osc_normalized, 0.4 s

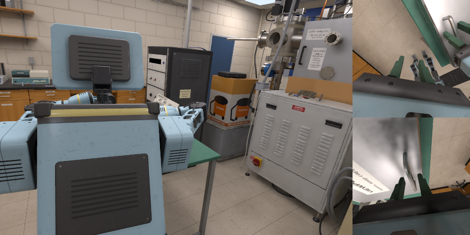R 475 -176 87, 43 9 -90, -19 98 0, 34. L 467 -30 161, 1 0 -100, -62 -78 -1, 38. Base. Camera -616 5 625, 89 -35 -30, -34 -94 8

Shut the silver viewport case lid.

[-0.074, -0.008, 0.152, 0.000, 0.000, 0.000, 0.39, 0.000, 0.000, 0.000, 0.000, 0.000, 0.000, 0.30, 0.000, 0.000, 0.000]
